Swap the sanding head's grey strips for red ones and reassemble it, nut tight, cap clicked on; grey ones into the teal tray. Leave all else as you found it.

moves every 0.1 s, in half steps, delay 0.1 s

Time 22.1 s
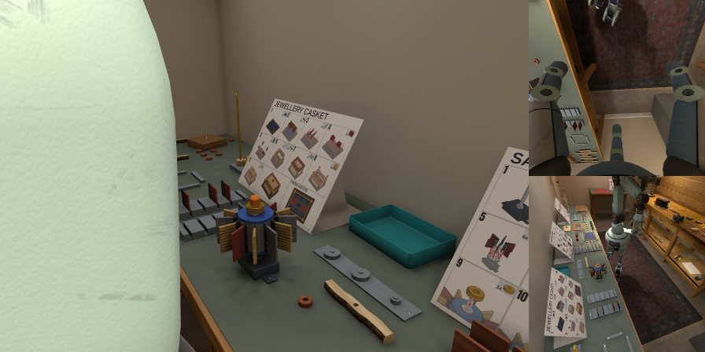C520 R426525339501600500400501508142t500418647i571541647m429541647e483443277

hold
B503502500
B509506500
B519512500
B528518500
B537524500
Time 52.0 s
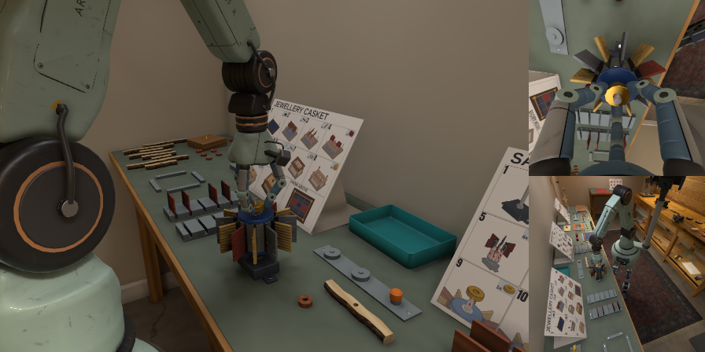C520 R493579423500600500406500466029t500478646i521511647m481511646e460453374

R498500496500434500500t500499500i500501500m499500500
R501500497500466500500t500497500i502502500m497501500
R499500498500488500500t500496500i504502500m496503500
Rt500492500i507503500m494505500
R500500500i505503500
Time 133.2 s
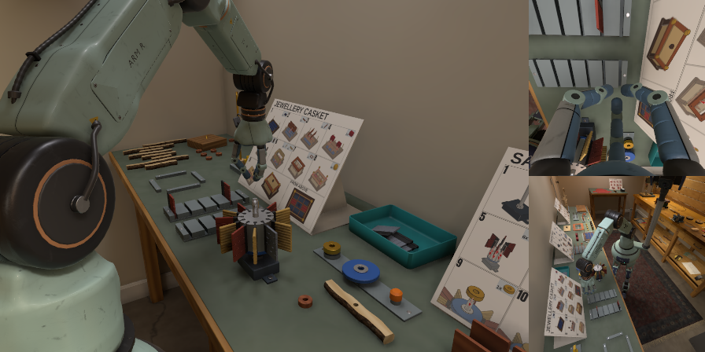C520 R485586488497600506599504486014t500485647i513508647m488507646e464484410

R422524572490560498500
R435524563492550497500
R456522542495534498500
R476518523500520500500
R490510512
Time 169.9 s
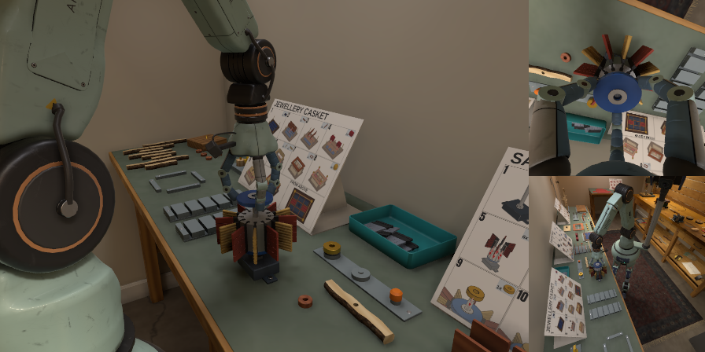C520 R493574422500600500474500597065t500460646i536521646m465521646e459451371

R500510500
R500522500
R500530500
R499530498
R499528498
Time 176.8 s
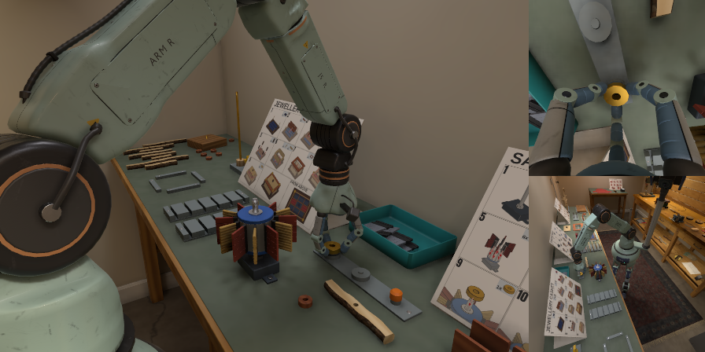C520 R533608431500600500404500527031t500476646i519512646m479512646e491479393

R496446500500496500500
R487418497500490500500
R470400493500478500500
R453394490498464501500
R431400487498448501500
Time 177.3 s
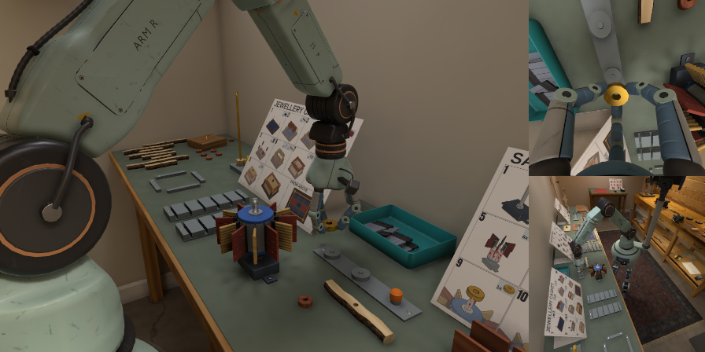C520 R528588430500600500401500515031t500476646i519512646m479512646e480465384

R416412483498436501500
R403432479498426501500
R396448478499420503500
R403470479499428503500
R418488482499440503500i488491494
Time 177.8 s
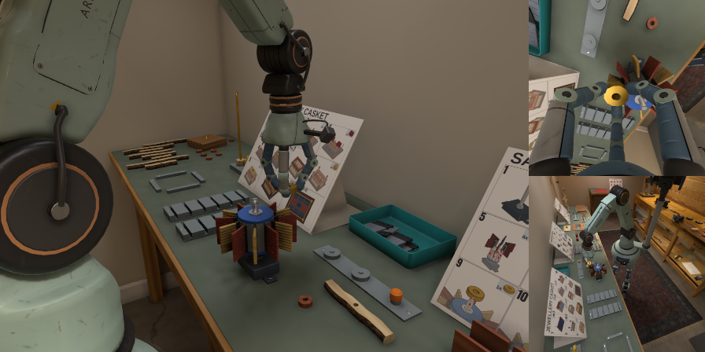C520 R504569425500600500412500453031t500476646i519512646m479512646e461451371

R446502489498458501500
R472510494500478500500
R487510497501490502500
hold
R498502501
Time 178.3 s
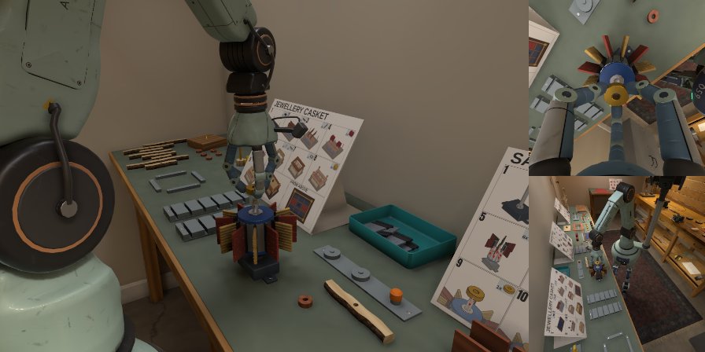C520 R493570422500600500428500430031t500476646i520511646m479512646e457450368

hold
hold
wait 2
R499504498t500515493i483489490m517489491
R499510498t500516493i481488490m518489491
R500510500500498500500
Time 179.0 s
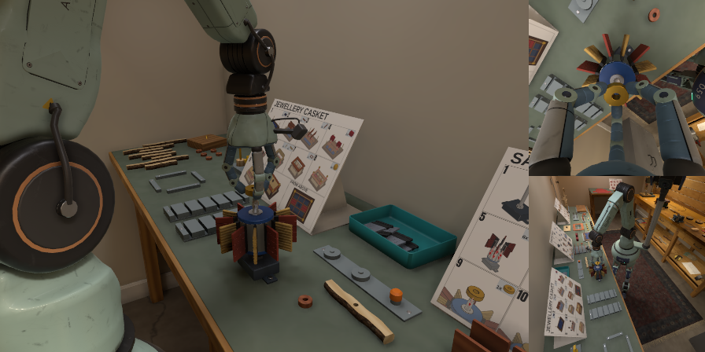C520 R493571422500600500428500430030t500476646i519511646m480512646e458450369

R500508500t500516493
R500506500
R500506500
R500504500
hold
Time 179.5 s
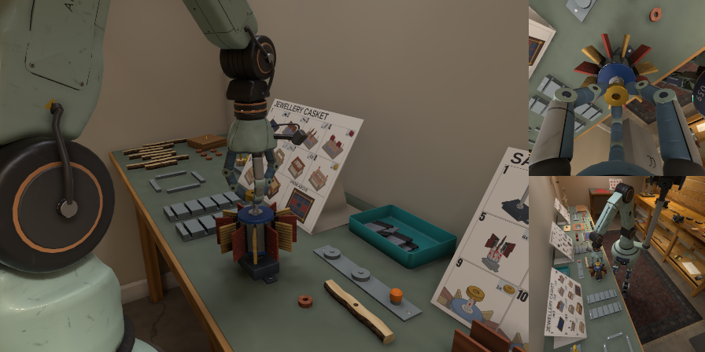C520 R493573422500600500429500430030t500476646i519511646m480512646e458451370

hold
R500508500
R500518500
R500522500
R500518500500504500500
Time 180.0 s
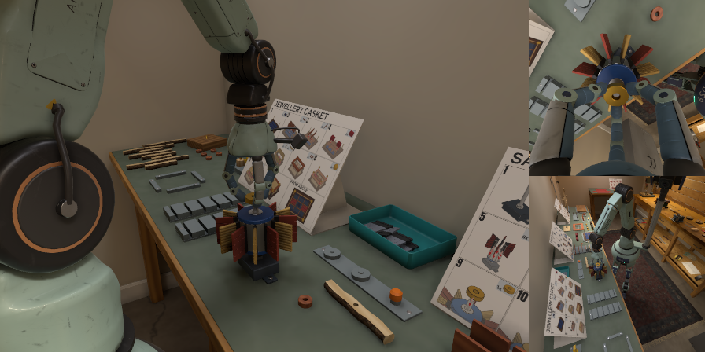C520 R493576422500600500429500430030t500476646i519511646m480512646e460452372

R500508500500524500500
R500502500500548500500
R500502500500578500500i482487490m517488491
R500500500500600500500
R500500500498608501500
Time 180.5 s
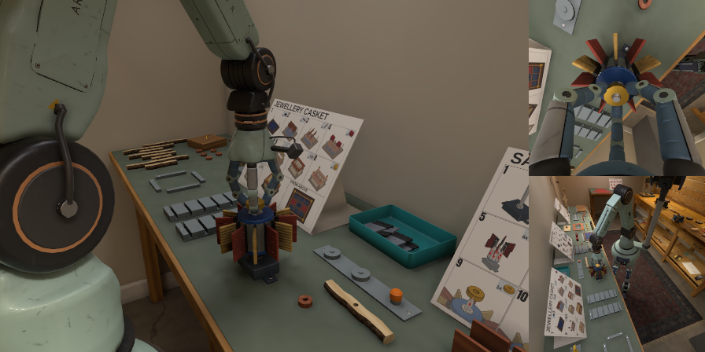C520 R493577422500600500405500468030t500477646i520511646m480512646e460452373

R500502500498612501500
R500502500500612500500
R499500498500610500500
R501500497500612500500
R501502497501612502500
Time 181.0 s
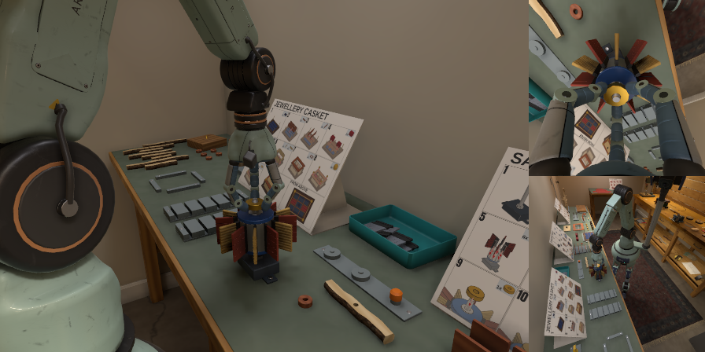C520 R493577422500600500425500566030t500477646i520511646m480512646e460452373

R499502498501612502500m517487491
R499500498500610500500
R499500498500612500500
R499502498500612500500
R499502498501610502500
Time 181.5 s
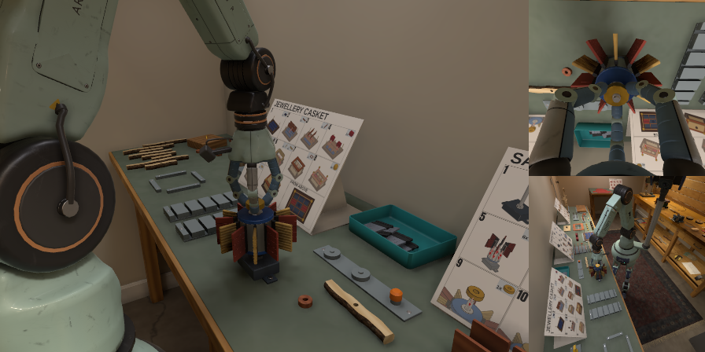C520 R493578423500600500521500598030t500477646i520511646m480512646e460452373

R499500498501612502500
R499500498500612500500
R499502498500610500500
R499502498501612502500
R499500498501612502500
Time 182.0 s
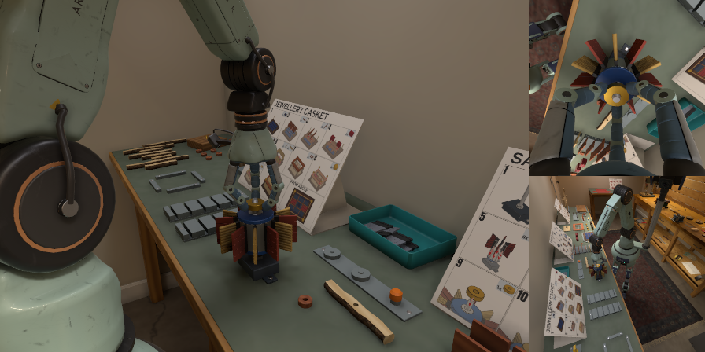C520 R493578423500600500595500531030t500477646i520511646m480512646e460452373

R497500499500612500500
R497502499500610500500
R497500499500612500500
R497500499500612500500m516486491
R497502499500610500500
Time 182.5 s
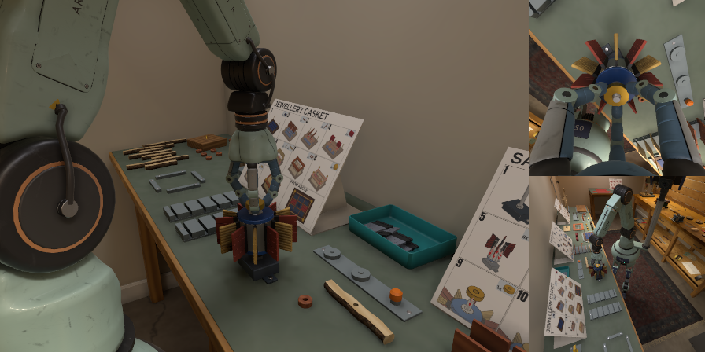C520 R493578422500600500573500432030t500477646i520511646m480512646e460452373

R497500499500612500500
R498500501500612500500
R498502501500608500500t500513495i485491493m512489494
R500502500500586500500t500504498i495497498m504496498
R500502500500562500500t500499500i501500500m499501500
